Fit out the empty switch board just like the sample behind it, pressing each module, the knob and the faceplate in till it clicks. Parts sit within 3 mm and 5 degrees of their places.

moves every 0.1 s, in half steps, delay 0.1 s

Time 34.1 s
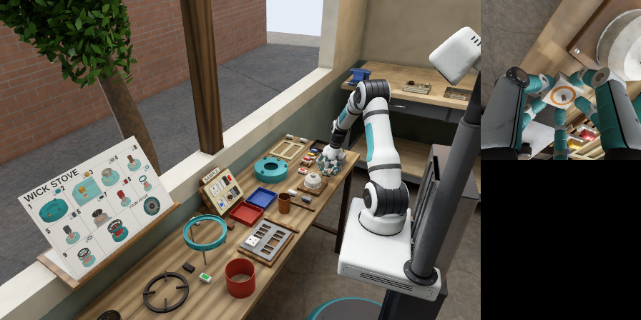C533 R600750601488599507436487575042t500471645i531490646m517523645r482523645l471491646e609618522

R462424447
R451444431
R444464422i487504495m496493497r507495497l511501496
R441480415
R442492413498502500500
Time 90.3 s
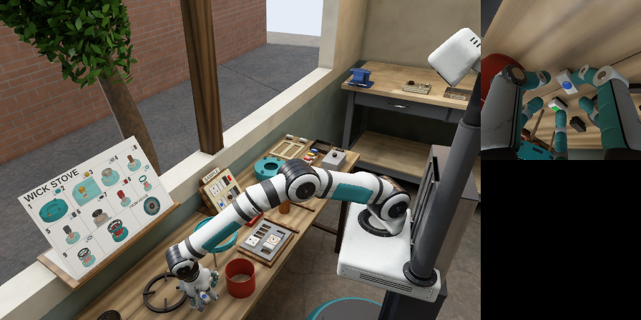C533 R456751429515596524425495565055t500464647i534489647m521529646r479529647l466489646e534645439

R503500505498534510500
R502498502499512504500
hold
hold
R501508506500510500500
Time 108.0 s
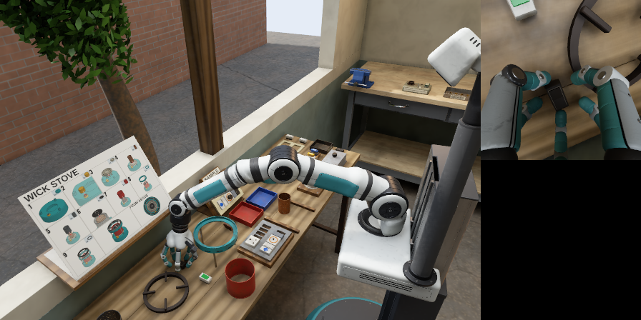C533 R428759468487597480404492527055t500464647i534489646m521529647r479529647l465489646e528653471

Rt500502500i499500500m499498500r501498500l501500500
Rt500505500i496501500m497496500r503495500l504501500
Rm497496500
Rt500505500i496501500m497496500r503496500l504502500
Ri497501500l504502500
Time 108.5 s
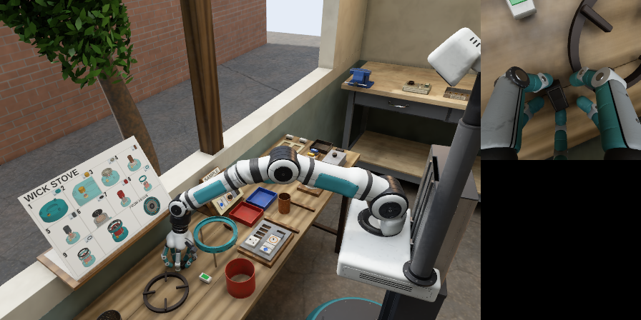C533 R428760468487597480404492527047t500469647i530490646m519525647r481525647l469489646e528653471

Rt500502499i498501499m498497498r503497498l502501499
Rt500505498i494502498m496494497r505492496l506502498
Rt500506497i493502497m495493496r506491495l507502497
Rt500507498i493502498r505491497
R502492500t500507497
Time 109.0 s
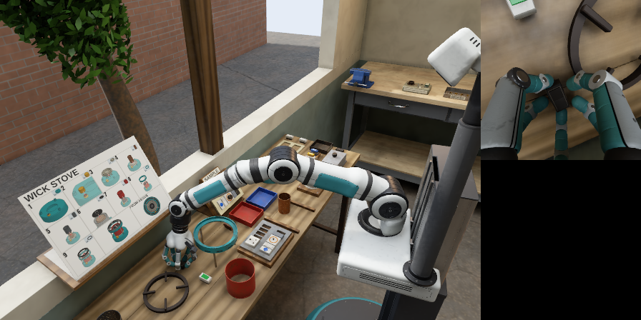C533 R428760468487597480404492527039t500470646i524492644m514518644r484524646l476492644e528653471

R502486500r503491497
R504478503
R504476503
R502484500
R502494500
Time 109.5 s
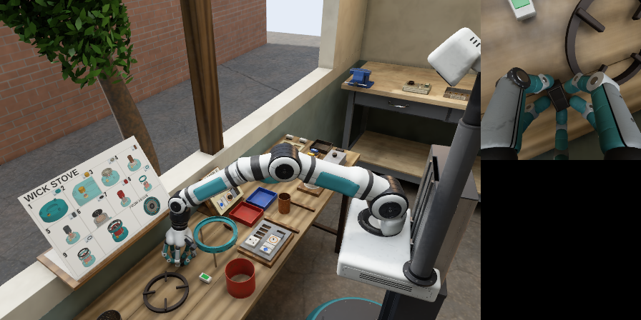C533 R428756468486597480404492527037t500470646i521493643m513517643r484525647l478493643e529651471

hold
hold
R504470501
R506438501498500500500r503490496
R510410504
R519400507
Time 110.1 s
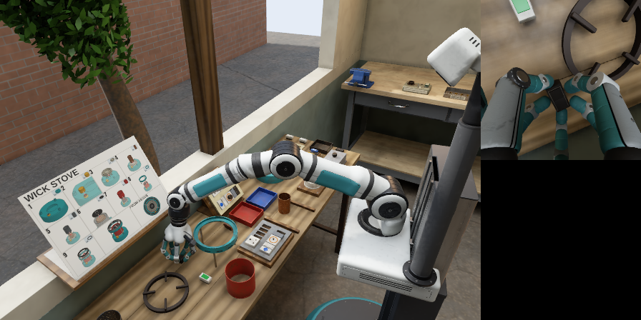C533 R428749468487597479404492527037t500470646i521493643m512517643r484524647l478493643e530647471

R533396510
R550404515500502500500
R571422522
R589444527
R598470531498500500500
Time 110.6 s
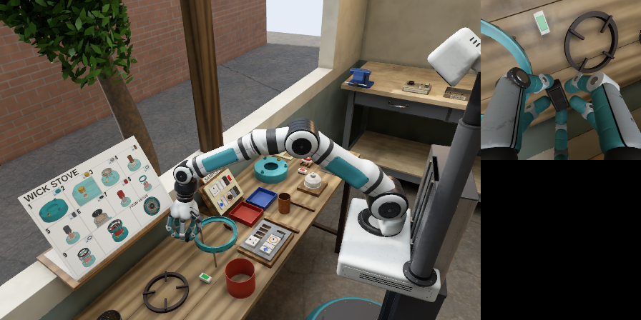C533 R439724471486597479404492528037t500470646i521493643m512517643r483524647l478493643e543627471

R604492532
R606504534r502490497
R606506532500502498500
R606508532
R604508532
